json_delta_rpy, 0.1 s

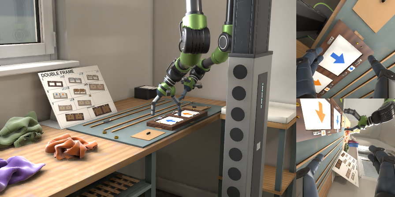R 342 -161 133, 0 99 -17, -19 17 97, 112, tips 0 -65 145, 12 64 147, -12 64 147. L 239 136 76, 0 -1 -100, 82 58 -1, 112, tips 0 65 145, 12 -64 147, -12 -64 147. Base. Camera -673 1575 508, 57 -80 -21, -82 -58 0

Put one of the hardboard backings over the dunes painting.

{"right": {"position": {"x": -4.4, "y": -9.3, "z": -6.9}, "rotation": {"roll": -7.7, "pitch": 1.2, "yaw": -0.8}}, "left": {"position": {"x": -1.1, "y": 12.2, "z": -0.1}, "rotation": {"roll": 0.0, "pitch": 0.1, "yaw": 10.6}}}
